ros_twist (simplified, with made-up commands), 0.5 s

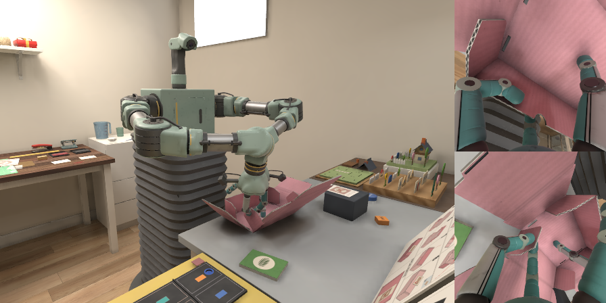R 525 -96 865, -20 10 -97, -35 92 17, 66, tips 0 0 142, 95 55 129, -8 11 146. L 419 52 829, -17 8 -98, 87 -46 -18, 65, tips 0 88 145, 17 -9 108, -13 -8 148. Base. Camera 1033 -678 1236, -70 67 -22, 69 72 1

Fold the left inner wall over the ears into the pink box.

right_twist: {linear: {x: -0.044, y: 0.027, z: -0.026}, angular: {x: -0.13, y: -0.09, z: -0.04}}
right_gripper: {position: 0.066}
right_thumb: {thumb_x: 0.000, thumb_y: 0.000, thumb_z: 0.000}
right_index: {index_x: 0.000, index_y: 0.000, index_z: 0.000}
right_middle: {middle_x: 0.000, middle_y: 0.000, middle_z: 0.000}
left_twist: {linear: {x: 0.000, y: 0.000, z: 0.000}, angular: {x: 0.00, y: 0.00, z: 0.00}}
left_gripper: {position: 0.050}
left_thumb: {thumb_x: 0.000, thumb_y: 0.000, thumb_z: 0.000}
left_index: {index_x: 0.000, index_y: 0.000, index_z: 0.000}
left_middle: {middle_x: 0.000, middle_y: 0.000, middle_z: 0.000}
cmd_vel: {linear: {x: 0.000, y: 0.000}, angular: {z: 0.000}}
